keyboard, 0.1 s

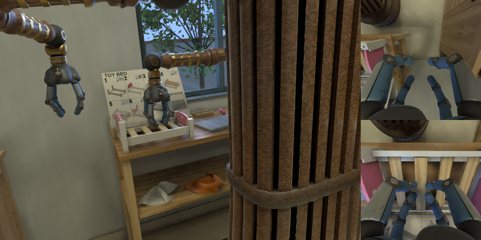R -125 308 1120, 1 100 -1, -91 1 41, 32, tips 0 -26 176, 25 4 176, 4 25 176, -24 -5 176. L -459 180 948, 0 100 0, -42 0 -91, 61, tips 0 40 178, 40 0 179, 0 -41 179, -40 0 178. Base. Camera 1144, -2 26 97, 100 8 0

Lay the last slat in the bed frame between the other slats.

R> f1 x15 L> x1
